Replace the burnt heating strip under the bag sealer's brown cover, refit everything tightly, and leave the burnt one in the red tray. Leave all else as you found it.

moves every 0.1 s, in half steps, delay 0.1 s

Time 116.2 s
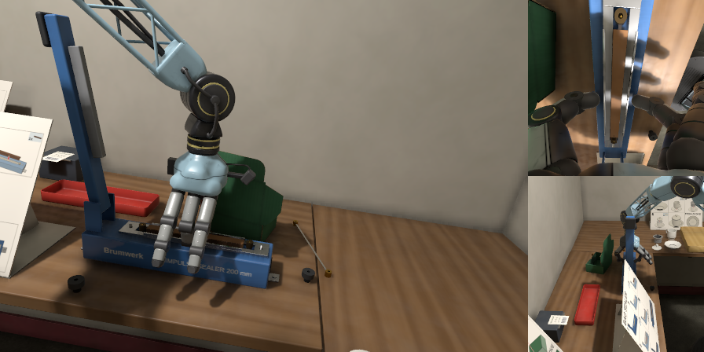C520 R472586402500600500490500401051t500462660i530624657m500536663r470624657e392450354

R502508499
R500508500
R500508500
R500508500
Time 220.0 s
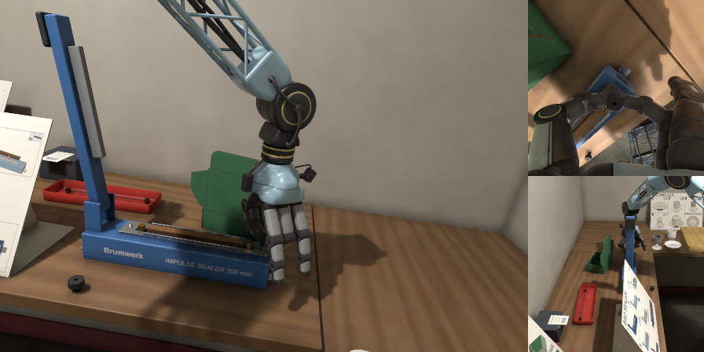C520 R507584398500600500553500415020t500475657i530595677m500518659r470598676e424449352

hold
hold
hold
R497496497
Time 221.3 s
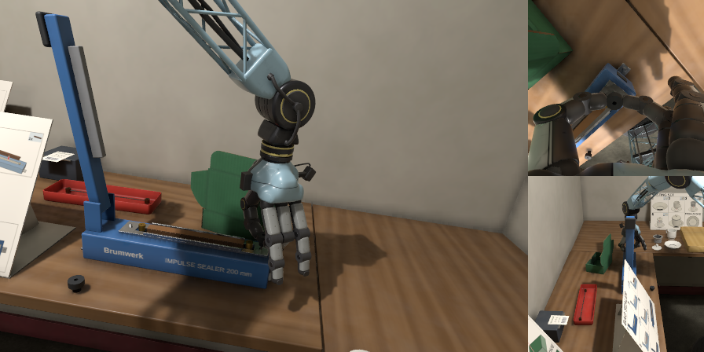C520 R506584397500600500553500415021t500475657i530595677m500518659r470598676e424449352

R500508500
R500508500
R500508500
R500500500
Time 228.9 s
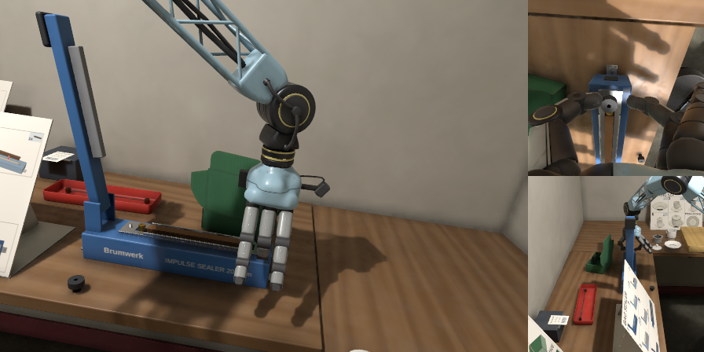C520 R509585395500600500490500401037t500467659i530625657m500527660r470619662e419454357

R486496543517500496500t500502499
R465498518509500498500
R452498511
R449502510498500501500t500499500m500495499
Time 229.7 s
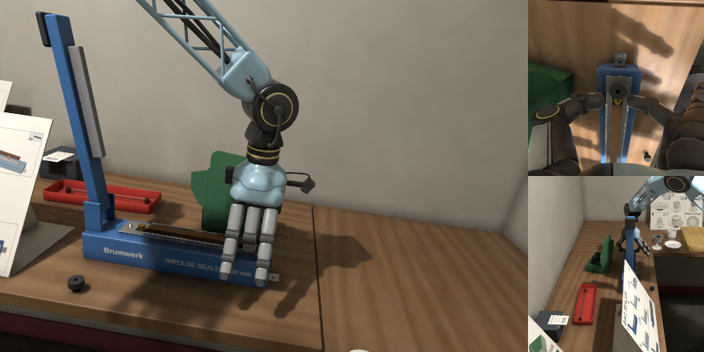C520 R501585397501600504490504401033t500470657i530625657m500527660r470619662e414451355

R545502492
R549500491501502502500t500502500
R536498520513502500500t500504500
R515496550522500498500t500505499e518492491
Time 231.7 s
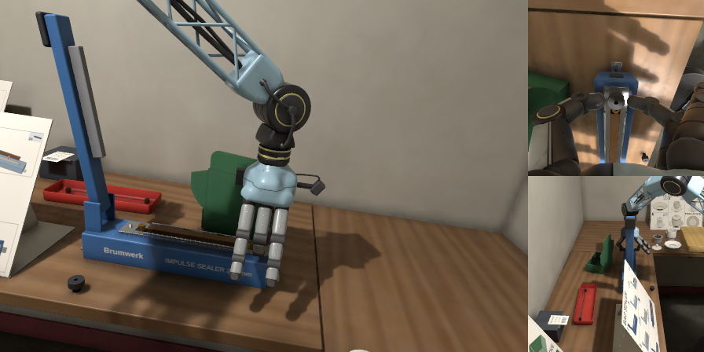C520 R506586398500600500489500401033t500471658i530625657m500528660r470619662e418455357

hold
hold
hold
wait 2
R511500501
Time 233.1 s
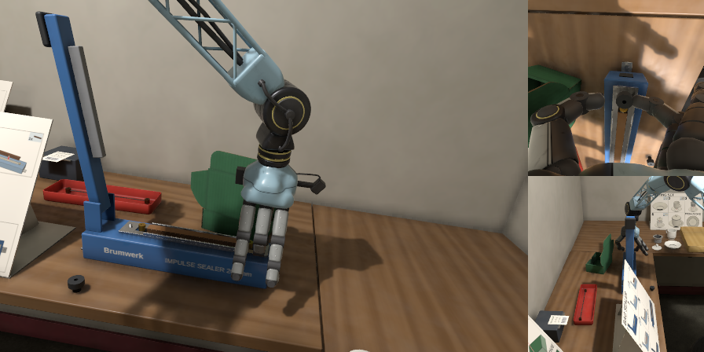C520 R504585402501599511490511401041t500470658i530625657m500534661r470619662e420450354

R487504449478502502500m500491498
R513504456481500502500m500498499
R533502481m500501500
R545502492
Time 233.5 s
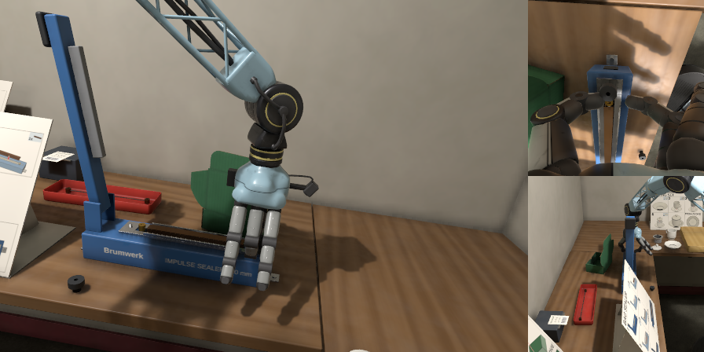C520 R502585395500600501490501400033t500469658i530625657m500525659r470619662e415451355

R548502492501502502500m500502501
R538500518513502500500t500504500
R516496549523500497500t500505499
R487494544517500496500t500502500e494486489
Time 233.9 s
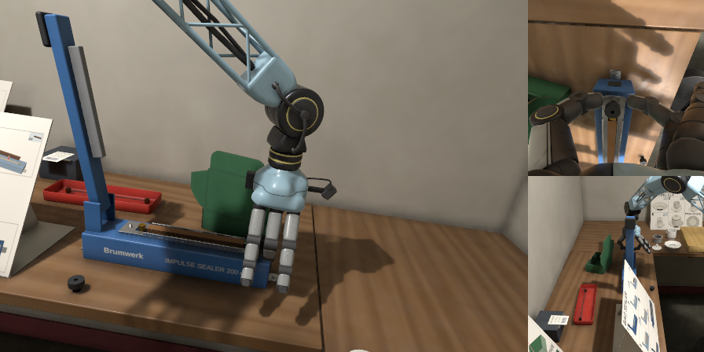C520 R511585398500600506490506401034t500470658i530625657m500527660r470619662e422454356

R465496518e475488495
R452500508t500499500e468488495
R448502509m500494499e465490498
R462504482488500502500m500491498e467502506
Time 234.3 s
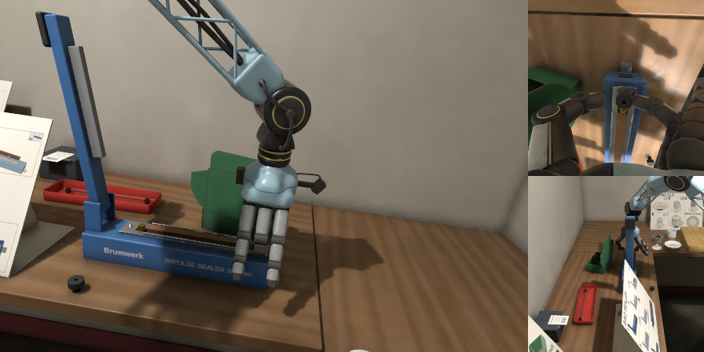C520 R504585401501599511490511401040t500471658i530625657m500534662r470619662e419451354

R484506451477500503500m500492498
R515504455481502502500m500498499
R535502480m500501500
R545502492
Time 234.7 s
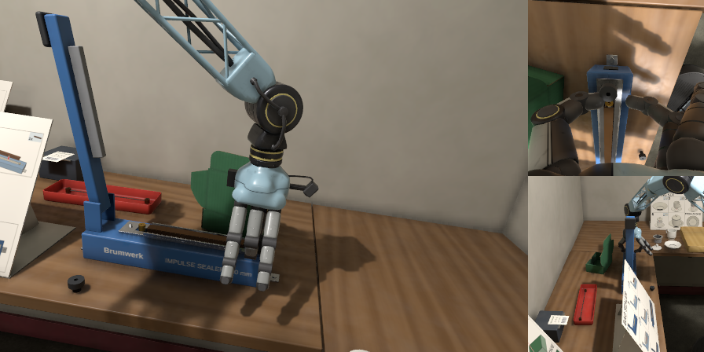C520 R502585395500600501490501401034t500469658i530625657m500526660r470619662e415452356

R545502489t500503499
R515502503
R482500522t500505498
R475500523t500504499
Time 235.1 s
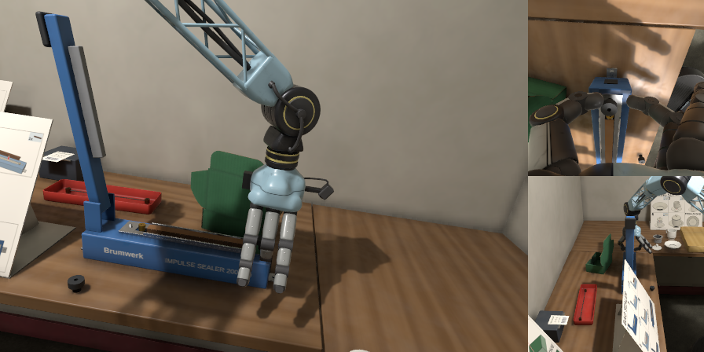C520 R508586396500600500489500401035t500469658i530625657m500527660r470619662e420454357

Rt500502500
Rt500500501
hold
R499498498t500497500m500502500
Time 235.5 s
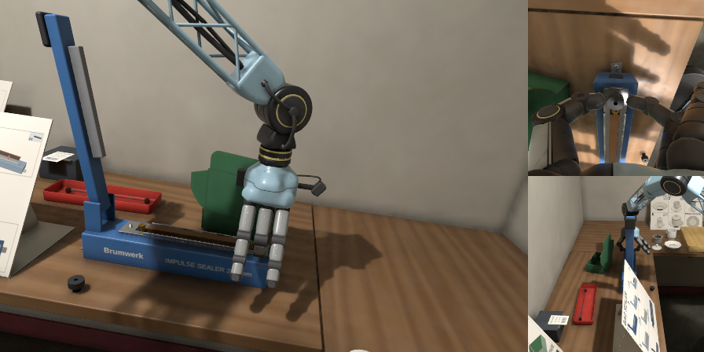C520 R506586398500600500489500401033t500471658i530625657m500527660r470619662e418455357

R500492500
R500484500m500502500
R500480500
R500480500
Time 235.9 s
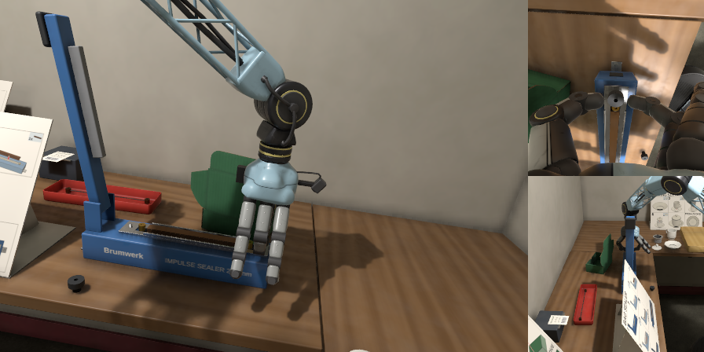C520 R505584398500600500489500401037t500469658i530625657m500529660r470619662e417454357

R499476498500498500500
R489472496498496501500
R463476489498492504500
R435486480498486507500
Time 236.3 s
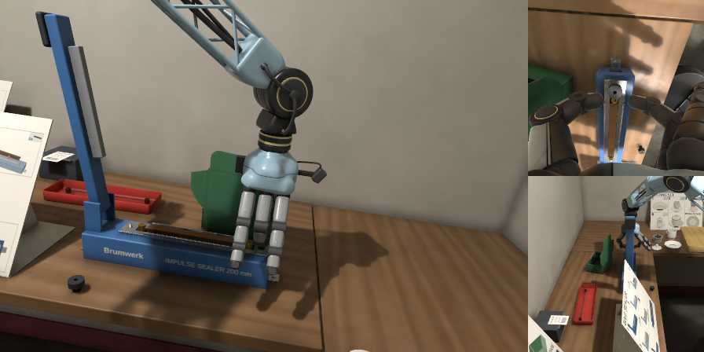C520 R504578397499600500491500400038t500468658i530625657m500529660r470619662e416451355

R413492475499480508500
R404496470499476511500
R396500471497474513500e460464470
R396500471496476511500
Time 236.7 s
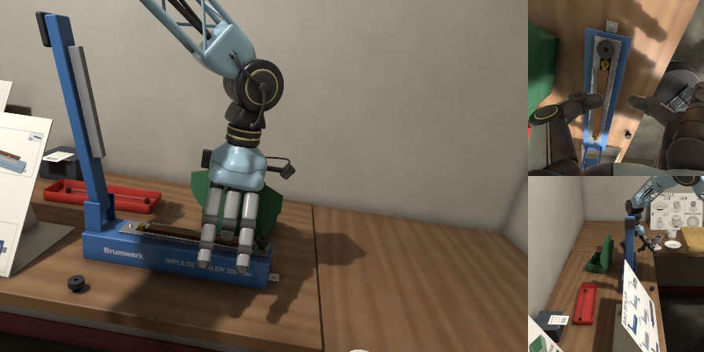C520 R485577392493600499506499400038t500468658i530625657m500529660r470619662e409443348

R396500471496476511500
R397498468494476512500
R398498469496476514500
R396500471496474514500
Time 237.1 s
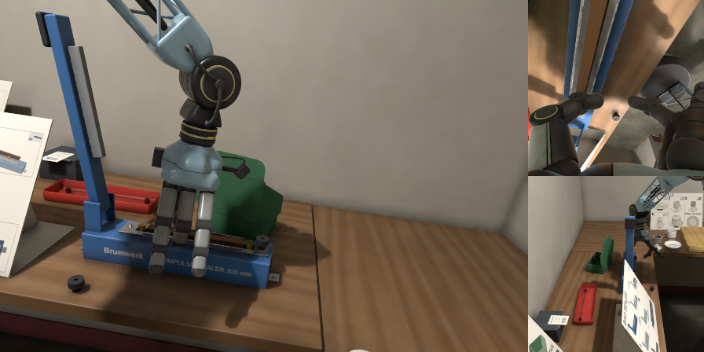C520 R464577385486599494524498403038t500468658i530625657m500529660r470619662e401435341

R398500469497474513500
R396500471497476513500
R398500469496476511500
R402506471496476511500
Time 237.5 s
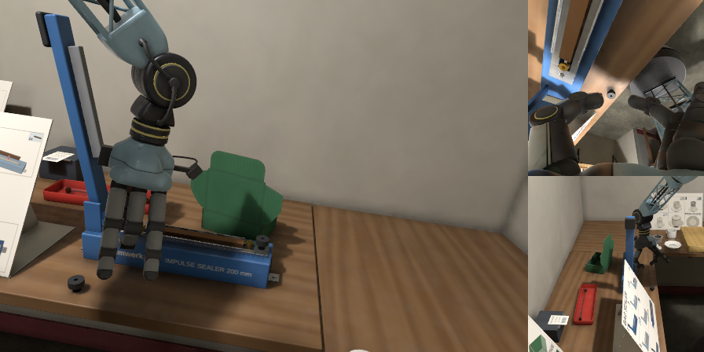C520 R442578379480597490541499409038t500468658i530625657m500529660r470619662e395429334

R419520476496480511500
R439538482496486508500e484514513
R464554491499492506500e491526530
R481560495500496503500
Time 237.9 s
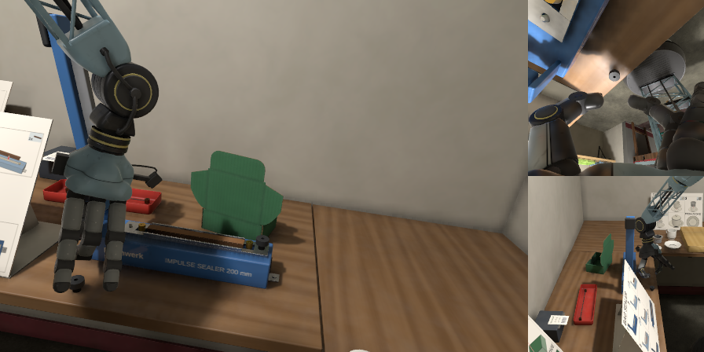C520 R426583374476596485553500415038t500468658i530625657m500529660r470619662e391428332

R495552497
R499540498
R500520500
hold
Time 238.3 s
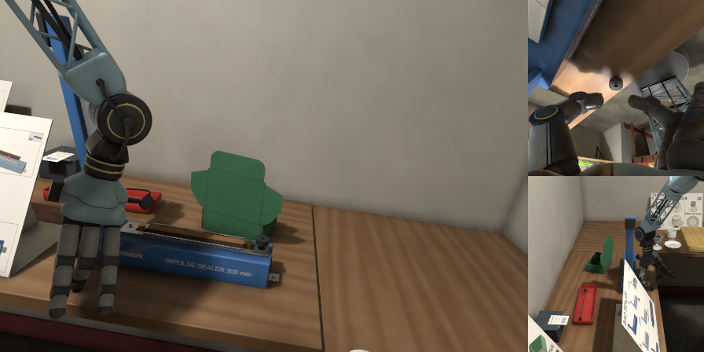C520 R424593374475596484554500416038t500468658i530625657m500529660r470619662e391434339

hold
hold
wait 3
R500510500
R499522498
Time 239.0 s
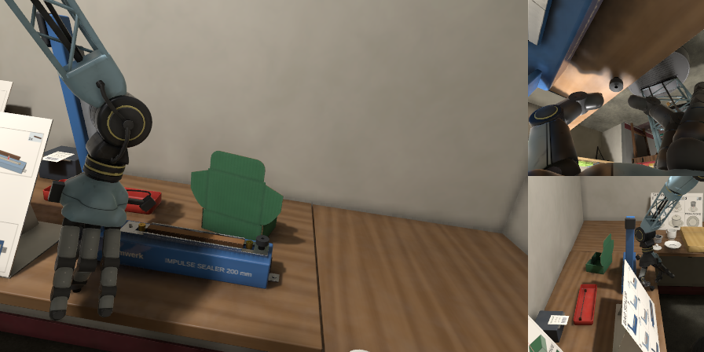C520 R424593374475596484554500416038t500468658i530625657m500529660r470619662e391434339

R500528500
R500528500
R500524500
R500520500
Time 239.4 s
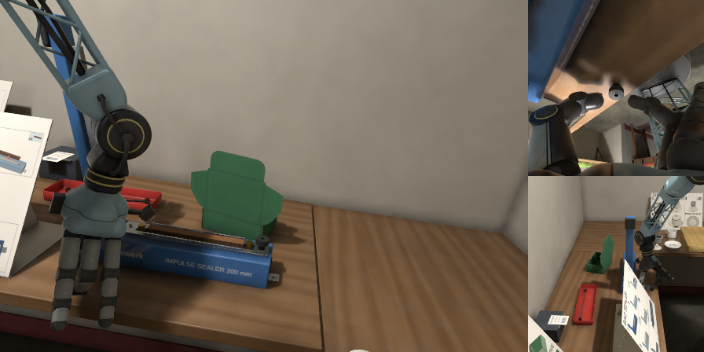C520 R424599374475596484554500416038t500468658i530625657m500529660r470619662e392437343

R502518499
R502516499
R500510500
hold
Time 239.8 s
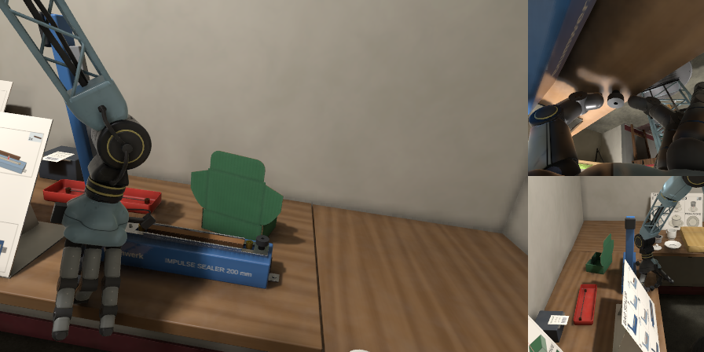C520 R425603374475596484554500416038t500468658i530625657m500529660r470619662e393440345

hold
Rt500503500m500498500
Rt500507500m500495500
Rt500510500m500492500
Rt500511500m500490500
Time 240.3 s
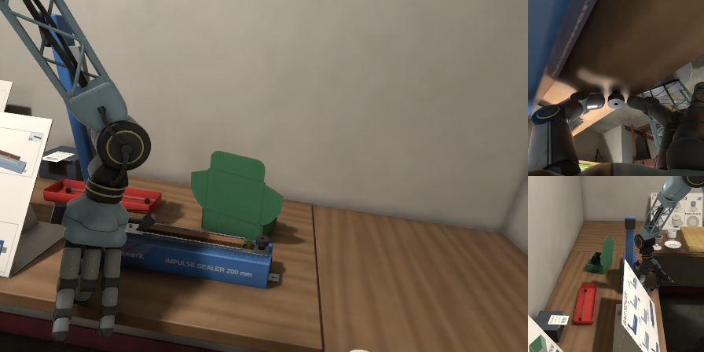C520 R424603374475596484554500416031t500472658i530625657m500526660r470619662e393440346

Rt500498500m500499500
Rt500498499i500497503m500497498r500504496
Rt500501497i500493506m500492495r500501500
Rt500505497i500493506m500490495r500496503
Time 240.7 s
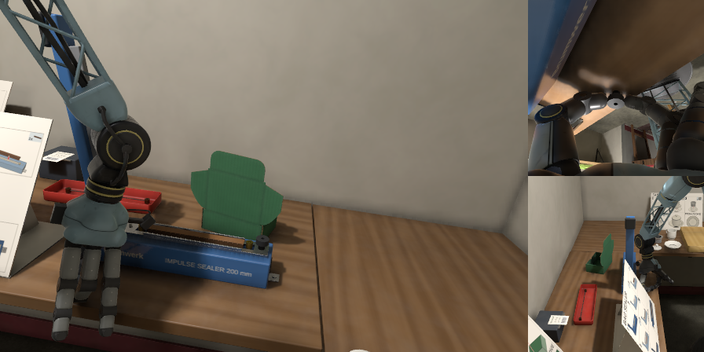C520 R424603374475596484554500416025t500474658i530624658m500522660r470619662e393440346

Ri500492506r500494505
Rt500507498i500492506m500491497r500492506
Ri500492506r500492505
Ri500492505m500491497r500494504
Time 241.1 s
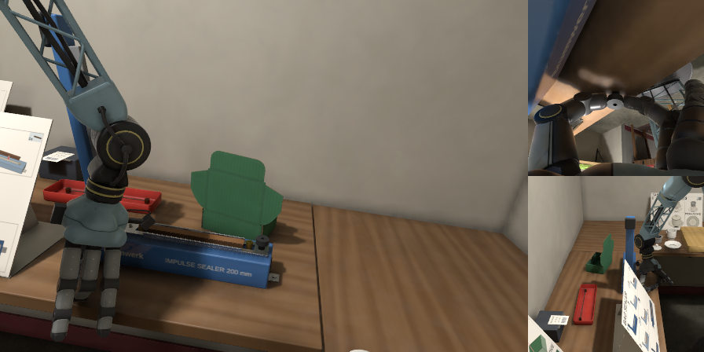C520 R424603374475596484554500416021t500476657i530614665m500520659r470612667e393440346

Rt500507498i500492505m500489496r500494504
R500498500i500492505r500493504
R500490500i500492505r500495503
R502480499i500492504
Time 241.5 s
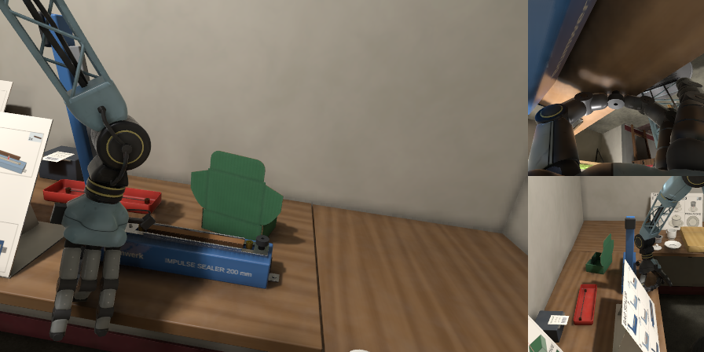C520 R424603374475596484554500416021t500477657i530605672m500521660r470604673e393440346

R509470498i500495502r500497501
R519464498
R530454496i500496502r500497501
R542442497r500496502
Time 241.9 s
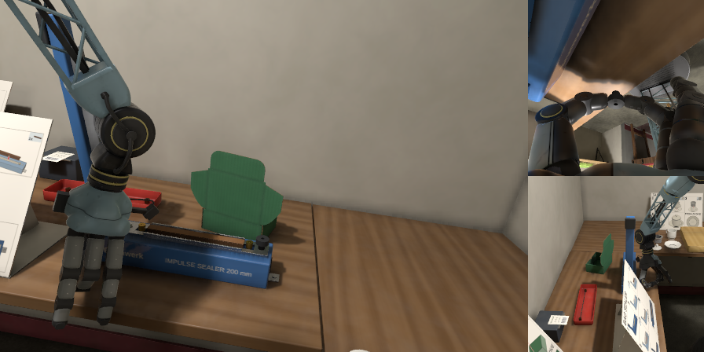C520 R427596374475596485554500416021t500477657i530598675m500521660r470600674e393437342

R552432501500502500500
R554430510r500496502
R543444540
R525462572498500501500e496518521
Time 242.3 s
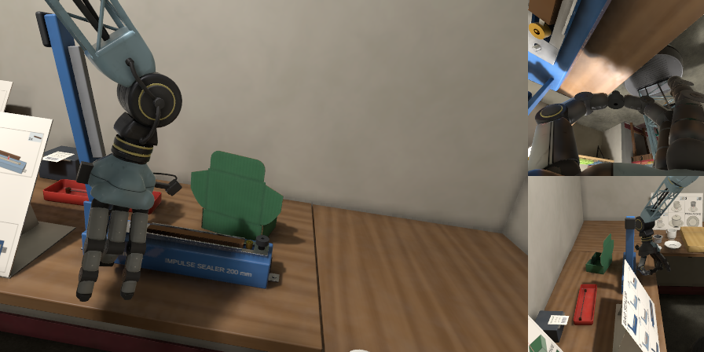C520 R437582375475596486553501415021t500477657i530595677m500521660r470596676e396430335

R507484595
R495498599
R494502587
R494502575
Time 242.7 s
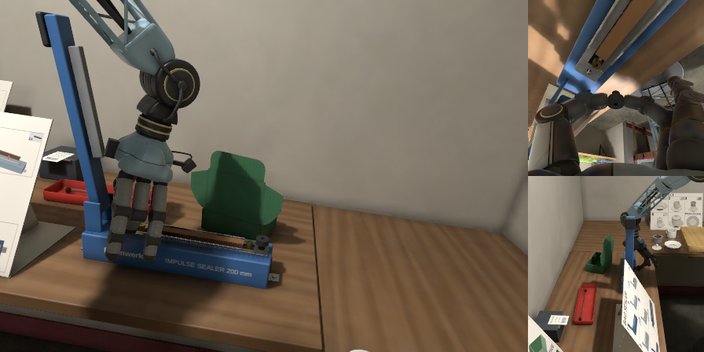C520 R439579393475596484553500415021t500477657i530595677m500521660r470595676e396436341

R496502555
R497502538
R499500518
R499500506
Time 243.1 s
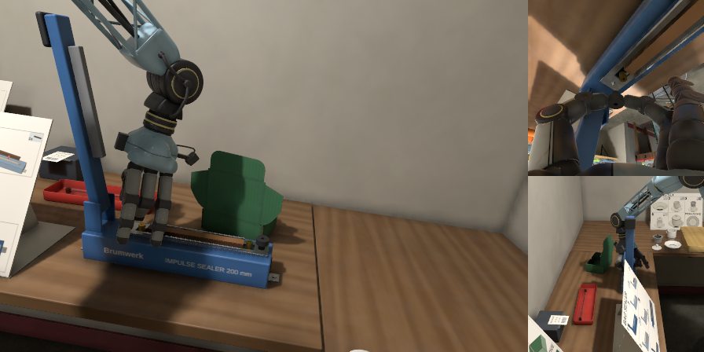C520 R438579404475596484553500415021t500477657i530595677m500521660r470595676e395441347

hold
hold
hold
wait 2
R500506500
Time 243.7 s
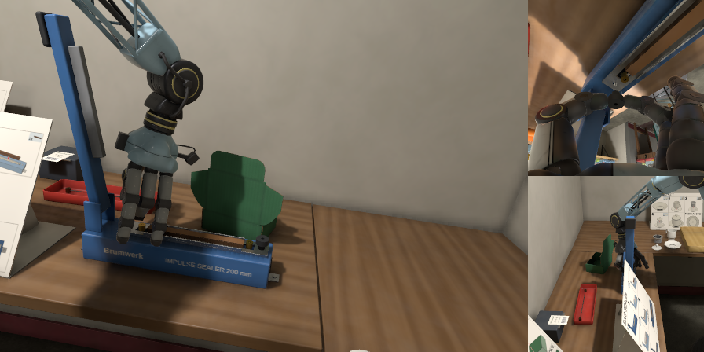C520 R438579404475596485553500415021t500477657i530595677m500521660r470595676e396441347

R500514500
R500518500
R500518500
R500514500
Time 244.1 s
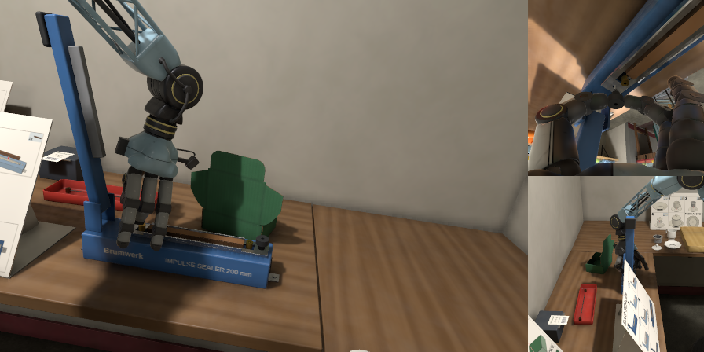C520 R438582404475596485553500415021t500477657i530595677m500521660r470595676e396443348

R500510500
hold
R500502500
hold
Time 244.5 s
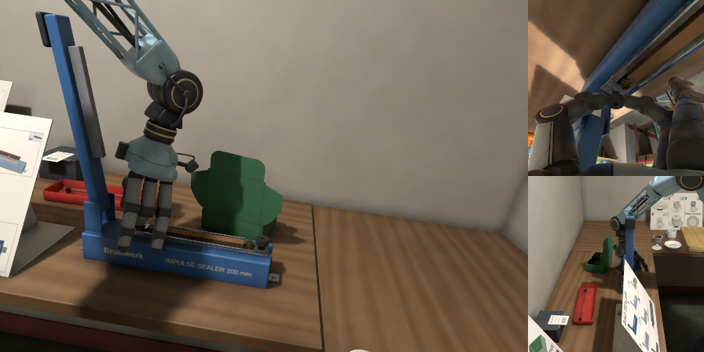C520 R438583404475596485553500415021t500477657i530595677m500521660r470595676e396444349

hold
hold
R500502500
R500504500
R502506499
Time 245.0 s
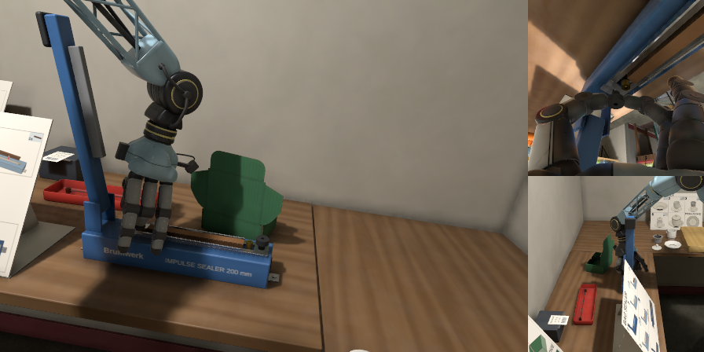C520 R438584404475596485553500415021t500477657i530595677m500521660r470595676e396444349

R500506497
R499508498
R500508500
R500498500
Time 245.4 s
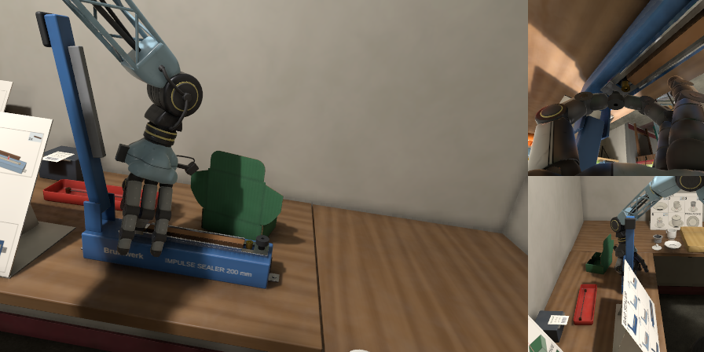C520 R438585404475596485553500415020t500477657i530595677m500521659r470595676e396444350

hold
hold
hold
hold
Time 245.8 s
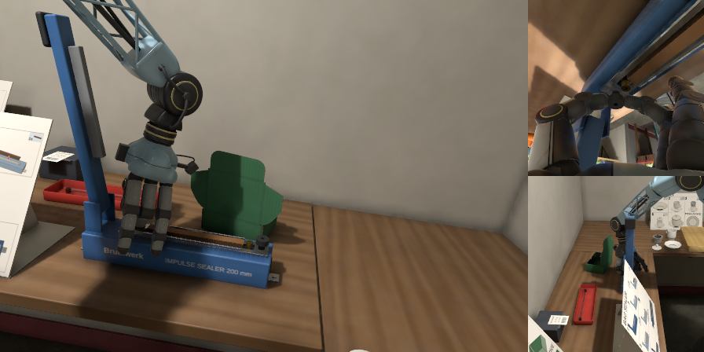C520 R438584404475596485553500415021t500477657i530595677m500521660r470595676e396444350

hold
R499498498
R497496497
R497496497
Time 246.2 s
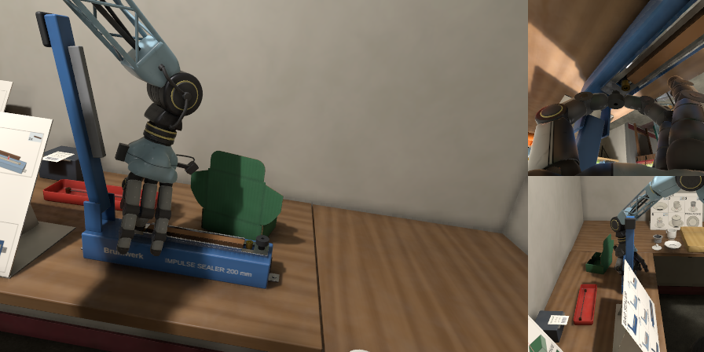C520 R438584404475596485553500415021t500477657i530595677m500521660r470595676e396444350

Rm500488494r500499500
hold
hold
hold
R500504500
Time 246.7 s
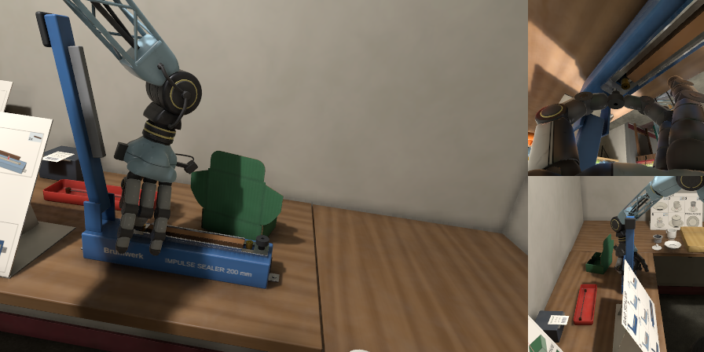C520 R437584404475596485553500415021t500477657i530595677m500521660r470594676e396444349

R500506500
R502508499
R502506499
R502506499
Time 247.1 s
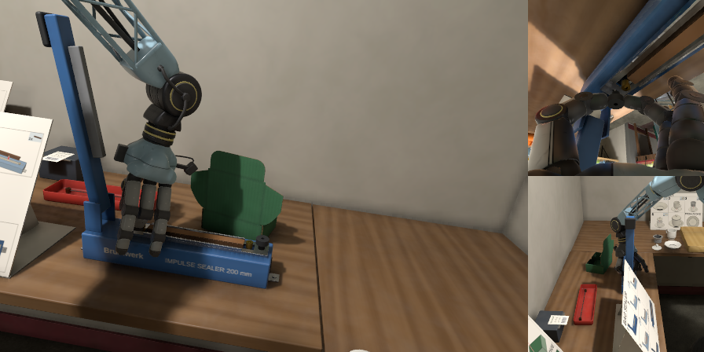C520 R437585404475596485553500415021t500477657i530595677m500520660r470594676e396444350

R500508497
R500498500
R502498499
hold
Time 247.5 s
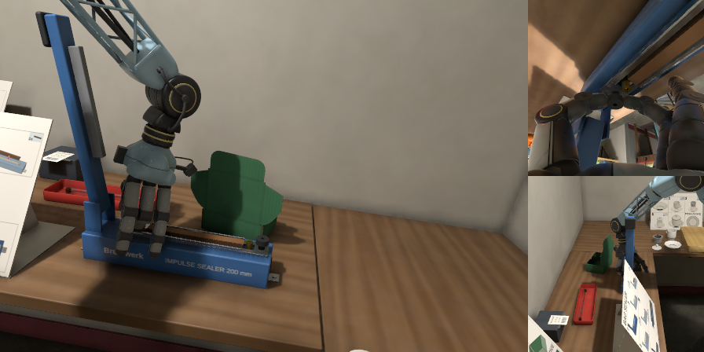C520 R437585404475596485553500415021t500476658i530595677m500520659r470594676e396444350

hold
hold
hold
R502500499499520498500
R502500499499544498500
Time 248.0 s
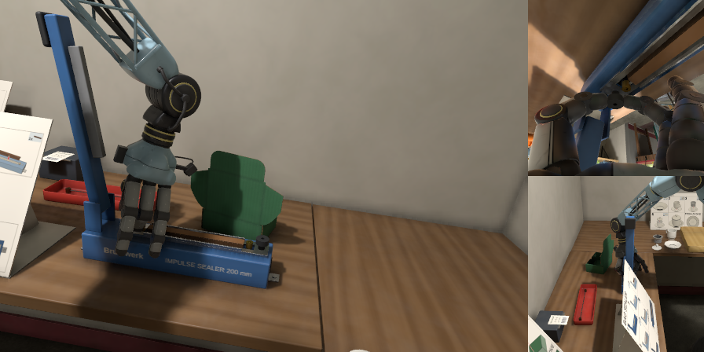C520 R437585404475596485552500414021t500476658i530595677m500520659r470594676e396444350

R502500499499568498500
R500500497500586500500
R500500497500598500500
R500500497500600500500e474482480
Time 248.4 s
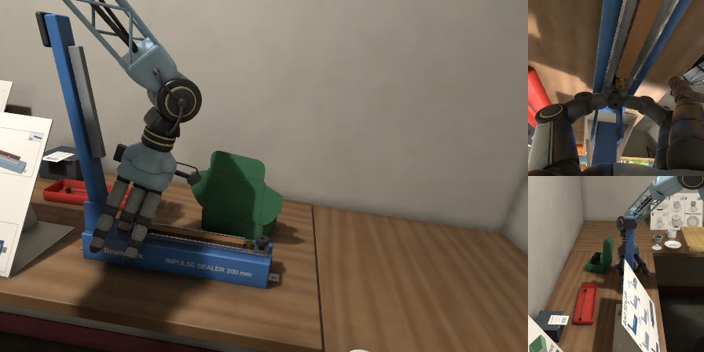C520 R437585404471596499502499400021t500476658i530595677m500520659r470594676e395442348

R502500499499596498500
R499500498499586498500
R500500497502566499500
R502500499502542499500t500505498m500492497
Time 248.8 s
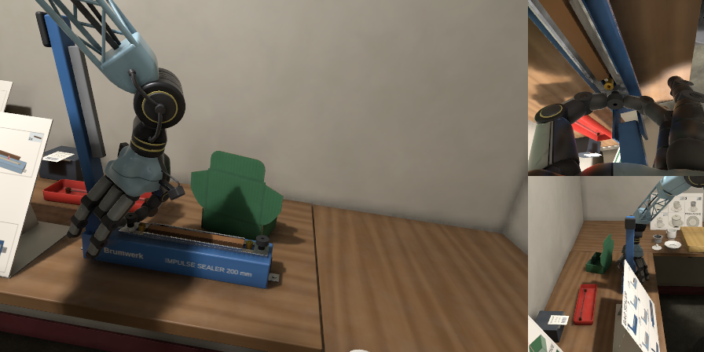C520 R437585405476596516441499419021t500476658i530595677m500520659r470594676e389439344

R502500499500522500500t500502499m500497499
Rt500499500m500499500
Rm500500499
Rt500499500m500501500
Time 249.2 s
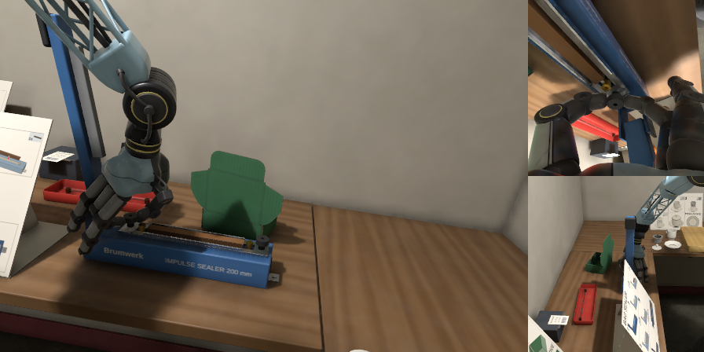C520 R437585405479596520430500428024t500475658i530595677m500521660r470594676e387437342

Rt500499500
Rt500497500m500503500
Rt500494500i500510495m500506500r500510495
Ri500517491m500506500r500519489
Rt500497500i500521487m500504500r500520488
Rt500499500i500519487m500501500r500519487
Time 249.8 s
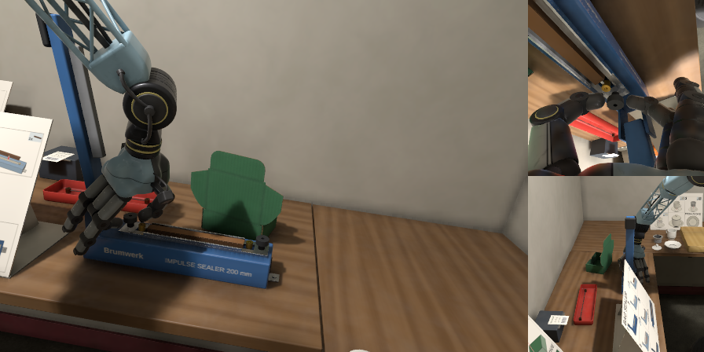C520 R437585405479596520430500428034t500470658i530606671m500527660r470606670e387438342

Rt500501500r500513490
R500500500500496500500i500509493
R500500500500478500500r500505496
R500498500500456500500r500503498
